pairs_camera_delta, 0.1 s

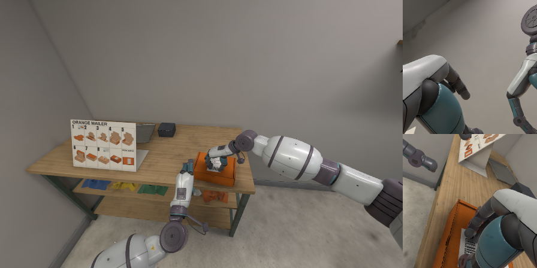R 76 184 751, -5 80 60, -92 -27 29, 32, tips 21 32 153, 30 84 154, 6 84 154. L -47 165 624, 10 -27 96, 3 96 26, 38, tips 21 -18 153, 22 -98 154, 8 -54 93. Base. Head 5 37. Camera 1534, 0 -80 -60

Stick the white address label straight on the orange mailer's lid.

R: position x=+0 y=-23 z=-16 rotation rx=+0.2 ry=-0.1 rz=+0.1 grip=+5 thumb thumb_x=+0 thumb_y=-3 thumb_z=+0 index index_x=+0 index_y=+4 index_z=+0 middle middle_x=+0 middle_y=+4 middle_z=+0 | L: position x=+0 y=-1 z=+0 thumb thumb_x=+0 thumb_y=+0 thumb_z=+0 index index_x=+0 index_y=+0 index_z=+0 middle middle_x=+0 middle_y=+0 middle_z=+0 | base forward=+0 left=+0 turn_left=+0.0
